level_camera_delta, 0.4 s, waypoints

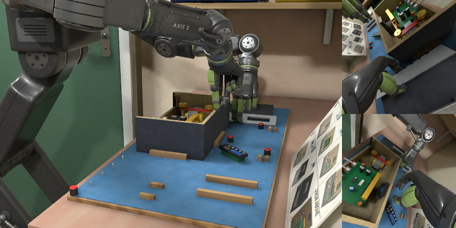R 122 254 934, 0 100 0, 42 0 91, 24, tips 15 28 124, 24 66 126, 7 66 125, -10 40 66, -21 39 60. L 217 355 1162, 4 98 19, 31 -19 93, 41, tips 15 -21 124, 24 -77 125, 6 -75 125, -10 -41 63, -21 -39 57. Base. Camera 390, 0 29 96, 100 1 0

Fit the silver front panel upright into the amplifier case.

R500500500500500500501t500500500i500500500m500500500r500500500l500500500 L505494517490497503483t500490499i500504500m500506499r500500499l500500499 B500500500
